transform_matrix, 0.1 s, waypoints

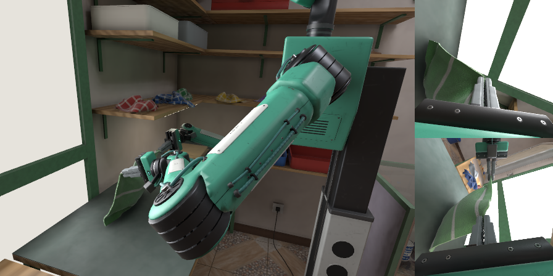R 621 -46 1035, 19 96 -20, 16 17 97, 3. L 612 216 1035, 95 -1 -30, 30 11 95, 3. Base. Camera 141 830 1387, 28 -92 -28, -95 -30 5
right matrix: -0.969 0.159 0.190 0.621 0.216 0.168 0.962 -0.046 0.121 0.973 -0.197 1.035; gripper: 0.003
left matrix: -0.027 0.301 0.953 0.612 0.994 0.112 -0.007 0.216 -0.109 0.947 -0.302 1.035; gripper: 0.003
base: 0.000 0.000 0.000

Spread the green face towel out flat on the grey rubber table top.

right matrix: -0.977 0.138 0.165 0.603 0.193 0.223 0.956 -0.046 0.095 0.965 -0.244 1.024
left matrix: -0.030 0.339 0.940 0.594 0.993 0.117 -0.010 0.217 -0.113 0.933 -0.340 1.025
